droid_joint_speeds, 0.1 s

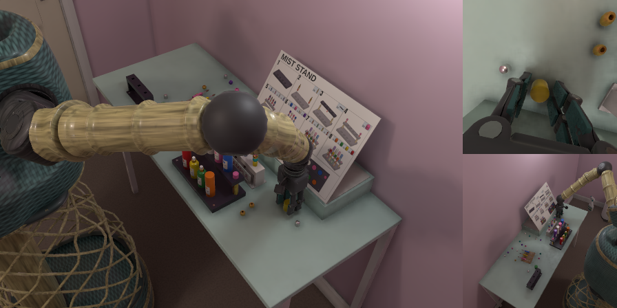R joints 129 51 12 106 -72 -43 30, 653 -479 812, -1 0 -100, -2 100 0, 40. Torso joints 657. Base. Camera 25 -1104 1901, 39 59 -71, 83 -55 0

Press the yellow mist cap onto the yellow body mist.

[0.01, 0.01, 0.00, 0.00, 0.00, 0.00, -0.01, 0.64, -0.002, 0.000, 0.000, 0.00]
